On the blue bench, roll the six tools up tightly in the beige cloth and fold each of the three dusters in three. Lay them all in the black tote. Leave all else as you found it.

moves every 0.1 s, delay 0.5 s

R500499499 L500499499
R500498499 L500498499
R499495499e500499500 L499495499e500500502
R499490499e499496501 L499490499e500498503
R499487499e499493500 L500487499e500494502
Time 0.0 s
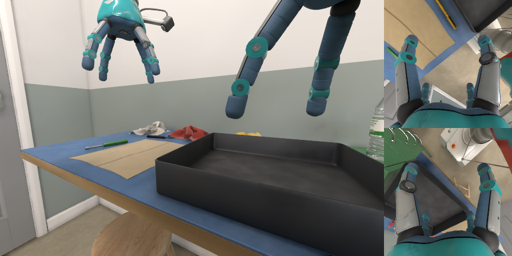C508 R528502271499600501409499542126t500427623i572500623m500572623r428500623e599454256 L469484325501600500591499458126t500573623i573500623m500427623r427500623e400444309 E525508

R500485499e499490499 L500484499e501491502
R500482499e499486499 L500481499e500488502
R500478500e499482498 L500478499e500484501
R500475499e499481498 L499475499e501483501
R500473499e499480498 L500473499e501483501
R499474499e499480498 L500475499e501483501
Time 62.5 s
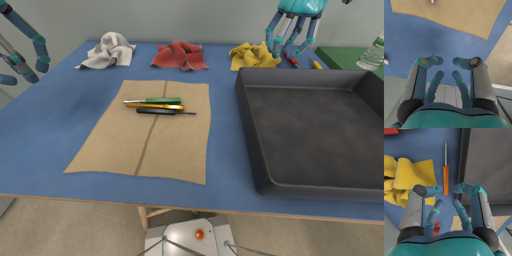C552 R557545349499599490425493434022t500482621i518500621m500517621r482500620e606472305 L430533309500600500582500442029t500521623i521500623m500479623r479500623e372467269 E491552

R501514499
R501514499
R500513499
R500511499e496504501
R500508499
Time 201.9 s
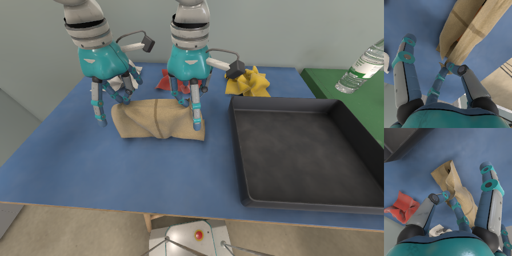C551 R501555309500600500401500485000t500497624i576500622m500509624r424500622e571485303 L459554311500600501597500474000t500505624i575500622m500492625r424500622e400478276 E491552

R498510474500505500500 L498510475500496500500
R499513475500505499500 L499513475499497500500
R499514477500505500500 L499515476499497500500
R499517478500505500500 L499516478500497500500
R499518479500504500500 L499518479500497500500
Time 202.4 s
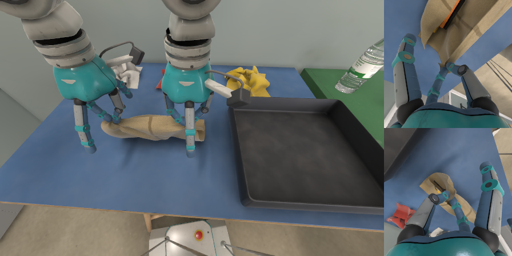C551 R500557294499600500400499497000t500497624i576500622m500509624r425500622e570488302 L458556296500600500599500484000t500505624i575500622m500492625r424500622e393480273 E491552

R499519481500504500500 L499519480500498500500
R498519482500503500500 L499519481
R499519485500502500500 L499519484500499500500
R499518487 L499517487
R500514490 L499514490
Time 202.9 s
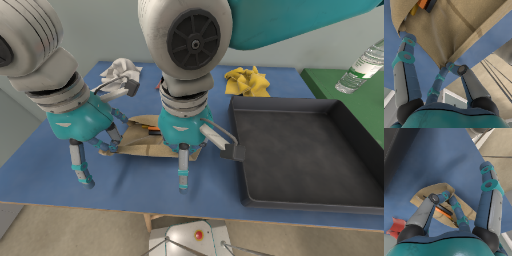C551 R499566281500600500400500506000t500497624i576500622m500509624r425500622e567497298 L457565283500600500599500490000t500505624i575500622m500492625r424500622e391487269 E491552

R500509493 L500510493
R500504497 L500504497
hold
R500499499
hold
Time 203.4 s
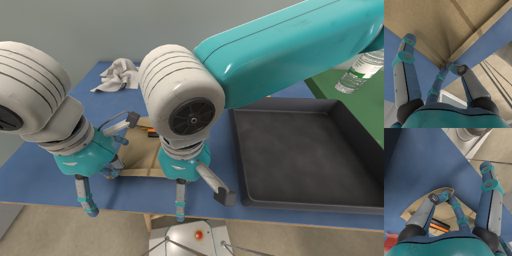C551 R498577274500600500400500509000t500497624i576500622m500509624r425500622e565504294 L457576276500600500600500492000t500505624i575500622m500492625r424500622e391494265 E491552

hold
R501500498 L500500498e501498502
R500501497 L500501496
R500501496 L500501496
R500501495 L500501495
R500501495 L500501496
R500501497 L500501497
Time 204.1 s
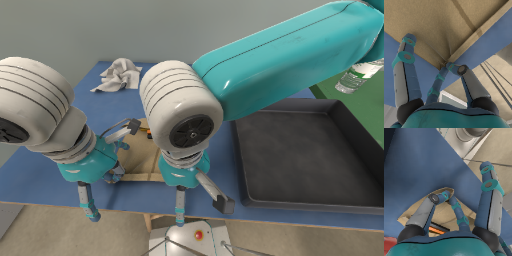C551 R498578273499600500400499509000t500497624i576500622m500509624r425500622e565506293 L457577275500600500600500492000t500505624i575500622m500492625r424500622e391495265 E491552

hold
R500499499
hold
hold
Rt500513491i502500499m500478487r498500499 Lt500485491i502500499m500521487r498500499
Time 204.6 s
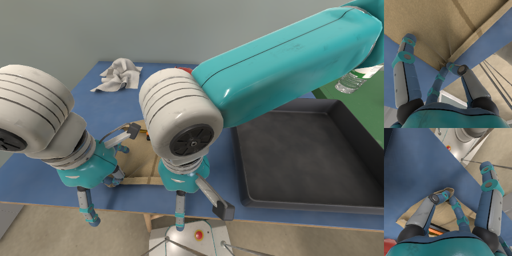C551 R498579271499600500400499509000t500497624i576500622m500509624r425500622e564507293 L457578273500600500600500492000t500505624i575500622m500492625r424500622e391496265 E491552

Rt500501496i509500495m500491493r490500495 Lt500497495i509500495m500508493r491500495
Rt500488499i514500492m500506498r487500493 Lt500511498i515500492m500493497r486500492
Rt500484499i516500490m500512499r484500490 Lt500515499i516500490m500487499r484500490
Rt500483500i513500491m500515501r487500491 Lt500516500i513500491m500485501r486500491
Rt500491500m500509501 Lt500509501i505500495m500490502r492500494
Rt500497500i504500496r495500496 Lt500503500i503500497
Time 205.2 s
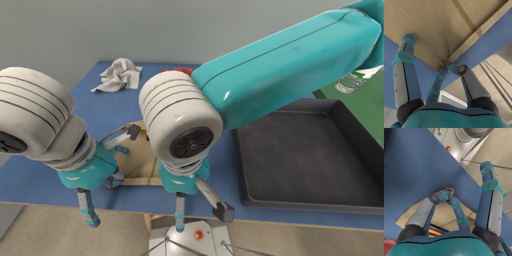C551 R498580271499600500400499509000t500496624i578500621m500509624r422500621e564507293 L457578273500600500600500492000t500505624i578500621m500492624r422500621e391496265 E491552

Ri502500498 Li503500497m500499500r499500499
Rt500501500 Lt500499500r498500498
hold
hold
R503496494 L497496493
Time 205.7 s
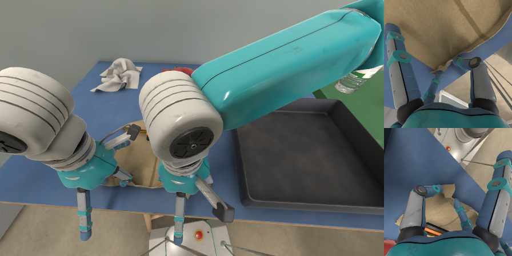C551 R498580271499600500400500509029t500478623i595500610m500521623r404500609e564507293 L457578273500600500600500492029t500522623i593500611m500479623r405500610e391496265 E491552

R507491489 L494493488
R513482495 L488486494
R518475506 L482478505
R518475514500498500500 L480474512
R515479517500495500500 L481475515
R510484523500491500500 L482479518500498500500
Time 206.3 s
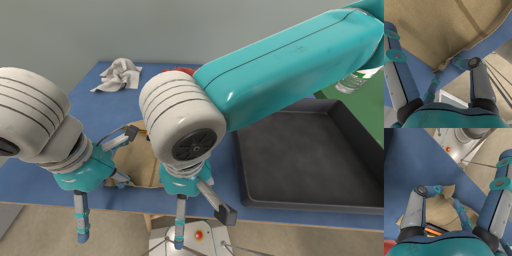C552 R503580275499600500400499509028t500479623i596500608m500521623r404500608e568510299 L457580277500600500600500491028t500521623i596500609m500479623r405500610e392499270 E491552

R507489528500486500500 L485483523500495500500
R506491531500484500500 L488488529500492500500
R506491532500484500500 L490492532500490500500
R507491532500484500500 L491493533500490501500
R507491531500484500500e506481506 L491493532500490501500
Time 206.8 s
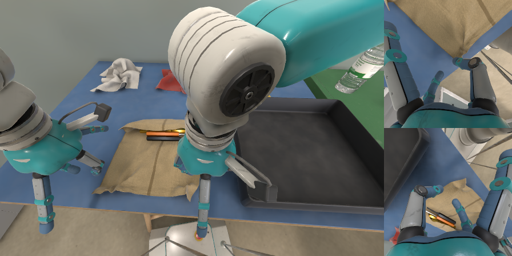C551 R508567277499600500400499501028t500479623i596500608m500521623r404500608e575497298 L445565277500600500600500493028t500521623i596500608m500479623r405500610e381483262 E491552

R506490532500484500500e505481506 L492494532500490500500
R506490532500484500500e505485504 L492494532500490500500
R506491529500485500500e504487503 L492493529500490500500
R505493525500486500500 L493493526501492500500
R504494519501489500500 L494495520501494500500
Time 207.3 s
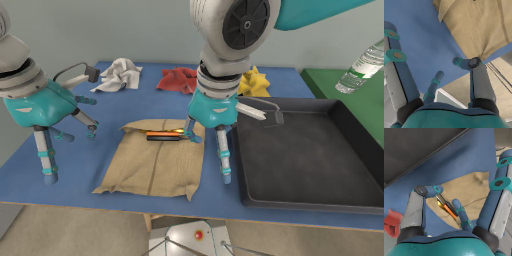C551 R511562295499600500404499471028t500479623i596500608m500521623r404500608e580487302 L439561294500600500599500510028t500521623i596500608m500479623r405500610e381479263 E491552

R503495513501493500500 L496496513500495500500
R502497507500497500500 L498497506
hold
hold
hold
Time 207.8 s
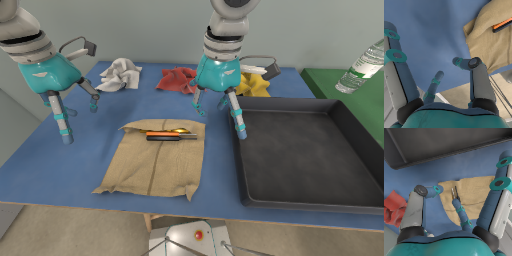C551 R514558310500600500415500447028t500479623i596500608m500521623r404500608e582480304 L435558310501600500596500527028t500521623i596500608m500479623r405500610e384478266 E491552

R499500498500503500500t500502499m500497499 L503500499501502500500t500501500
R497501498500507500500t500506497i498500502m500490496r502500502 L507501499501505500500
R495502497500512500500t500502500i500500501m500496499r501500500 L510503498500508500500
R494503497500515500500t500505498i497500502m500492496r502500502 L513503498500509500500
R494503497500516500500t500497502i501500499m500505502r499500499 L514503498500510500500
R493503497500516500500r497500497 L514504498500510501500
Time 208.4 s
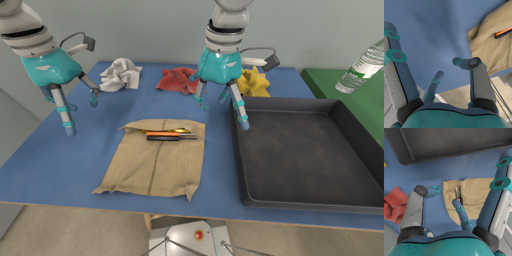C551 R515558312500600500416500445028t500479623i596500608m500521623r404500608e582479304 L435558311501600500596500529028t500521623i596500608m500479623r405500610e385478267 E491552

R493503497500516500500i502500498m500506503r497500497 L514504497500510501500
R494503497500516500500i502500498 L514503497500510500500
R496503497500516500500r497500497 L511503498500510499500
R496503497500515499500i502500498 L510504498500509500500
R495507498501511499500 L508507498500505500500
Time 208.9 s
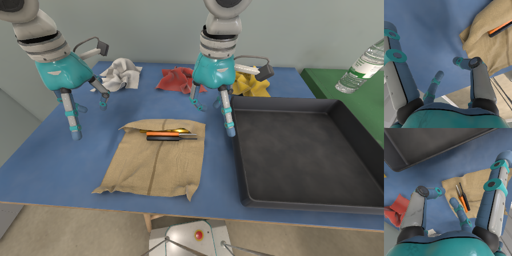C551 R511560311499600500404499471022t500482622i593500611m500517622r406500610e579483303 L442560311500600500599500511029t500522623i596500608m500479623r405500610e389480270 E491552

R495512498501507500500i502500498 L506510499
R497513498i502500498 L503510499
R500511499500501500500i502500498 L502507499
R500506499 L501503499
R500501498
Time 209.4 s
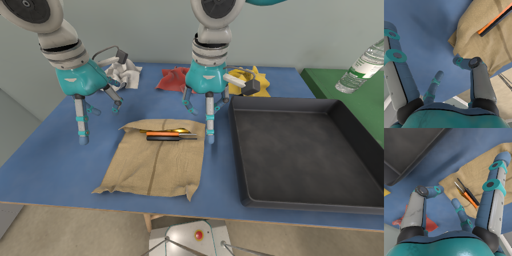C551 R509563310500600500400500497026t500480623i592500612m500519623r406500610e576487303 L448563310500600500600500495029t500522623i596500608m500479623r405500610e394482272 E491552

Ri504500497
L500499499
Rt500504500i506500495m500496500r498500498 Lt500501500m500498500
R500500500t500504498m500495498 L500499499500497500500
R500501500t500503500m500497500 L501499499500493500500
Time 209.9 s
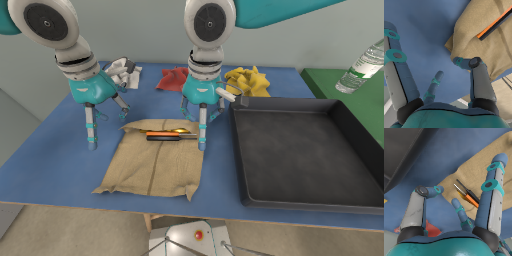C551 R508568309500600500400500501026t500480623i590500614m500519623r406500610e574490301 L449567310500600500600500495029t500522623i596500608m500479623r405500610e395484272 E491552

R500502499t500503499i501500499m500495498r498500498 L501499498500489500500
R499503499t500508497i498500502m500489495r501500500 L501500498500485500500
R499503499t500501499i500500499m500498499r498500498 L501500498500483500500
R499503499t500504498i499500501m500494497r499500499 L501500499501484500500
R500503499t500496503i501500499m500506504r497500497 L501499499501484500500
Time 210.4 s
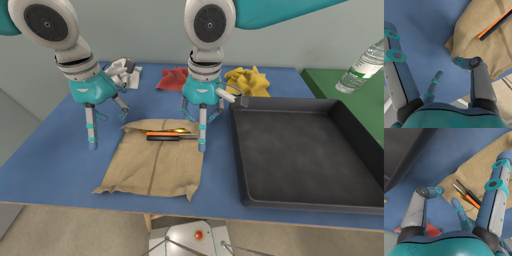C551 R508569309500600500400500501019t500484622i595500609m500516622r406500611e574490301 L449567310500600500600500498031t500522623i596500608m500477623r405500610e395485272 E491552

R500504499i503500497 L501499498500484500500e501499501
R500504500t500496502i503500498m500506503 L501500498500484500500
R500503500 L501500498500484500500
R499503499 L501500498500484500500
R499503498 L501500498500484500500
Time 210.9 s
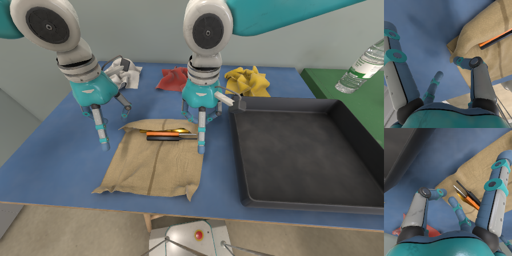C551 R507572309500600500400500501008t500488621i594500611m500510620r408500613e574492301 L450568310500600500596499530032t500523623i596500608m500477623r405500610e395487271 E491552

R500504499 L501500498500483500500
R501504499 L501500498500483500500
R500503499 L501500498500484500500
R500503499 L501500498500484500500
R500504499 L501501499500484500500
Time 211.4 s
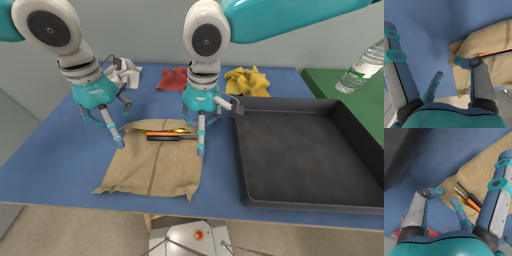C551 R507574309500600500400500501018t500484623i596500609m500515623r409500613e573493300 L450569309500600500584499555032t500523623i596500608m500477623r405500610e395487271 E491552

R500504500 L501501499500484500500
R500503500 L501501498500484500500
R500503499 L501502498500486500500
R500503499 L502507498500492500500
R500503499 L502512498
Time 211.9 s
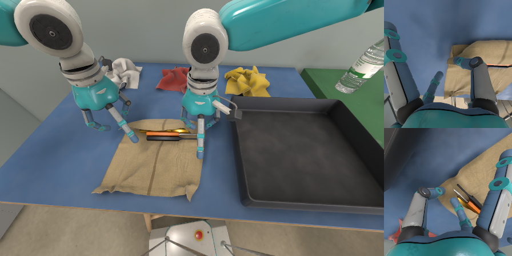C551 R507577309500600500400500501018t500484623i596500608m500516623r409500613e572495299 L450570308500600500562500578032t500523623i596500608m500477623r405500610e395490270 E491552

L501512498
R500501499 L500508498
L501504498
hold
hold
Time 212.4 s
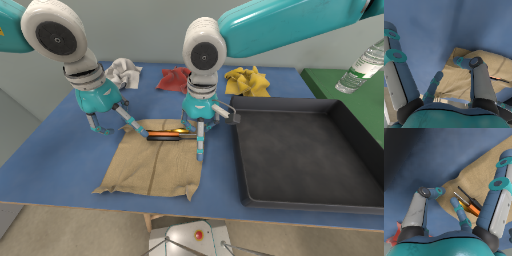C551 R507579309500600500400500501018t500484623i596500608m500516623r409500613e572496299 L451573308500600500542500591032t500523623i596500608m500477623r405500610e396493269 E491552

hold
hold
hold
hold
hold
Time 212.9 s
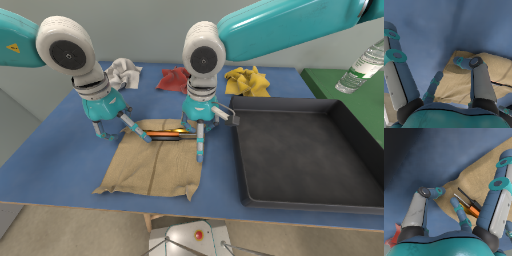C551 R507580309500600500400500501018t500484623i596500608m500516623r409500613e571497299 L451576308500600500543500590032t500523623i596500608m500477623r405500610e397495269 E491552

Lt500495500m500505500
R501499499 L501499499
R501500499 Lt500495500m500505500
R500501499 L502499498t500495500m500505500
R499501499 L502499498t500495500m500505500
R500501499 L502499498t500495500m500505500
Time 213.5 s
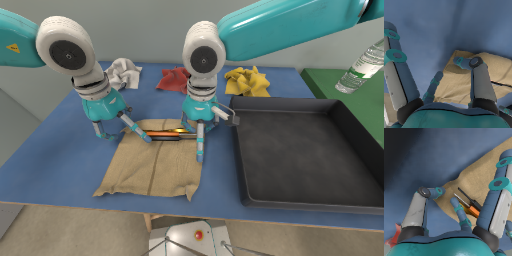C551 R507580309500600500400500501018t500484623i596500608m500516623r409500613e571497299 L451576307500600500543500590032t500523623i596500608m500477623r405500610e397495269 E491552

Re499498501 L502499499t500495500m500506500
R500500500 L502499499t500495500m500506500
R500500500 L501499499t500495500m500506500
L501499499t500495500m500506500
R500500499 Lt500495500m500506500
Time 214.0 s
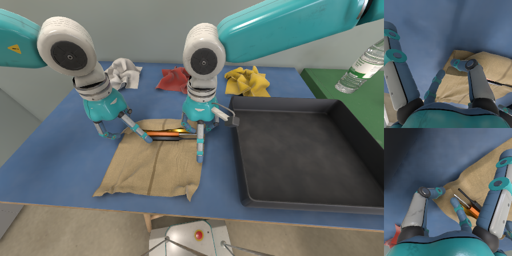C551 R507581309500600500400500501018t500484623i596500608m500516623r409500613e571497298 L452577307500600500543500590016t500514623i596500608m500484623r405500610e397495269 E491552

Lt500495500m500507500
Rm500501501 Lt500494499m500508501r499500499
Lt500494499m500508500
Rm500502501 Lt500494497m500510496
Lt500488493i497500503m500520490r501500501
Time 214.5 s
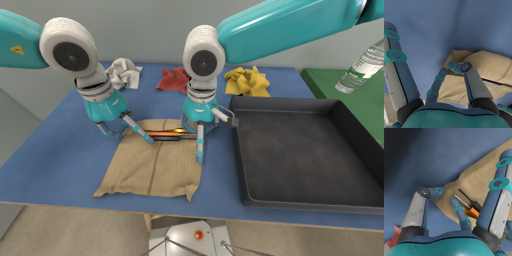C551 R507581309500600500400500501018t500484623i596500608m500515623r409500613e571497299 L453577307500600500543500590001t500507623i596500608m500492624r405500610e398495269 E491552

Rt500504500m500497501r495500495 Lt500483489i495500504m500528484r503500503
R501499499t500505500m500496500 Li495500504r506500504
R502500499t500505500m500495500 Li495500504m500528483r506500505
R503500499500500500500t500505500m500495500 Li495500504r505500504
Rt500505500m500495500 Li495500504r506500504
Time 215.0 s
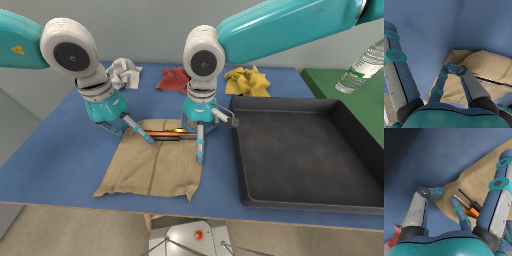C551 R507582310500600500400500501017t500484623i596500608m500515623r409500613e571497299 L453577307500600500543500590000t500504624i596500609m500496627r406500611e398495269 E491552

R503500499t500505500m500495500 Li494500504r504500503
R503500499t500505500m500494500 Li494500504
R503500499t500505500m500494500 Li494500504r502500501
R503500500t500506499m500499499 Li495500503r501500500
R504501500t500508499
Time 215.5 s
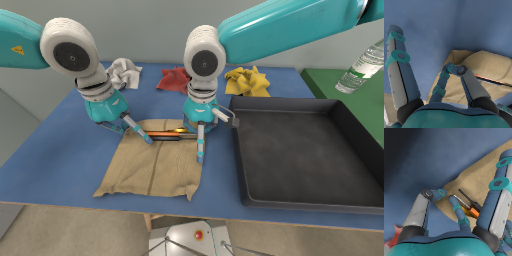C551 R508581309500600500400500501007t500490623i596500608m500510623r408500612e572497299 L453577307500600500543500590000t500504624i589500614m500497627r412500616e398495269 E491552

Rt500506496m500490495 Li499500501r502500501
Rt500510494i496500503m500481491r498500498 Li499500500r505500502
R502501499t500514490i495500504m500474485r501500501 L500499499r505500503
R502501499t500516489i495500504m500474484r503500503 Li501500499r504500502
Ri495500504r504500503 Li499500501r504500502
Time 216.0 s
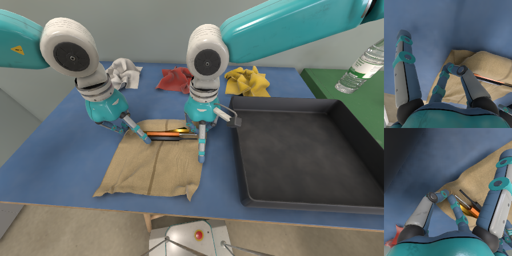C551 R508581309499600500400499501001t500495625i596500608m500509625r408500612e573496299 L453577307500600500543500590000t500504624i581500620m500497627r417500619e398495269 E491552

Ri495500504r504500503 Li497500501r502500501
Ri495500504r504500503 Li498500501r502500501
Ri494500504
Ri494500504 Li499500500
Ri494500503 Lr501500500
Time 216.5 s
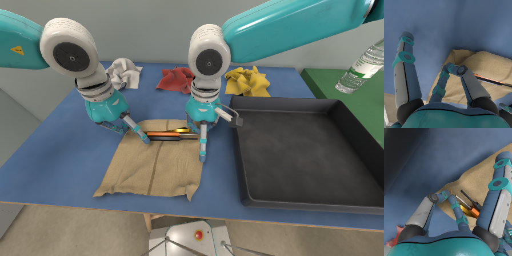C551 R509581309499600500400499501000t500495625i592500612m500508625r410500614e573496299 L453577307500600500543500590000t500504624i580500620m500497627r422500621e398495269 E491552

Ri494500503
Ri494500503 Li498500501
Ri494500503
hold
hold
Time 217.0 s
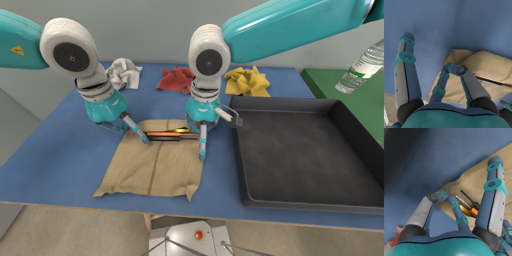C551 R509581309499600500400499501000t500494624i584500618m500507625r415500617e573496299 L453577307500600500543500590000t500504624i577500621m500497627r424500622e398495269 E491552

hold
hold
hold
hold
hold
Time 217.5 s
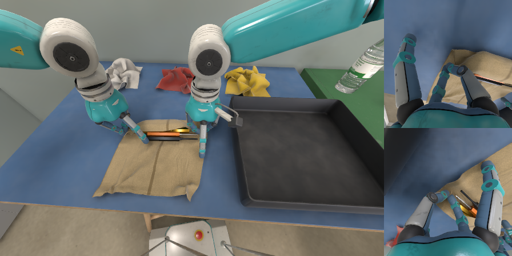C551 R509581309499600500400499501000t500494624i575500622m500507625r415500618e573496299 L453577307500600500543500590000t500504624i575500622m500497627r425500622e398495269 E491552

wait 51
R502499499 L500498499
R502498499 L500497499
R502495499 L499496499
R501492498 L499495498500501500500
R501491498 L499495498
R502491498 L498495498500501500500
R502491498 L498495498500501500500
R501492497 L499495498500501500500t500500499i507500496m500501498r493500497
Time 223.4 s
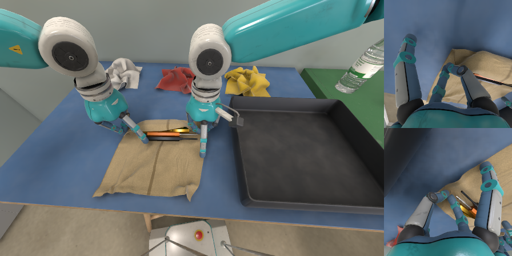C551 R509580309500600500400500501000t500494625i575500622m500507625r415500618e574496299 L452576307500600500543500590000t500504624i575500622m500497627r425500622e397495269 E491552

R501493497 L499495498500501500500i513500493m500499497r487500493
R502493498 L499496498500501500500i516500491r485500491
R502494498 L499496499t500498498i513500492m500503496r488500492
R501496498 L499497499500501500500t500498498m500505496
Lt500497498m500507496r497500498
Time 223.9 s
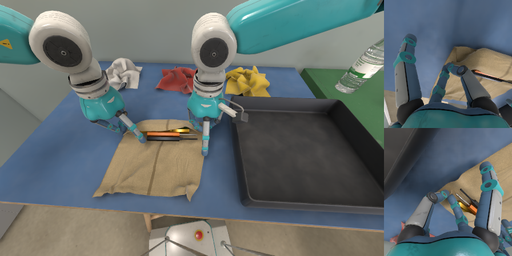C551 R510576308500600500400500501000t500494625i575500622m500507625r415500618e575494300 L452574306500600500545500589000t500505624i578500621m500496627r422500621e396494269 E491552

R500498499 Lt500497498m500507495r501500501
Li499500500
Li499500501m500507496r501500501
L500498499501500500500t500498499
L500498499503499499500t500504500i501500499m500500498r499500499
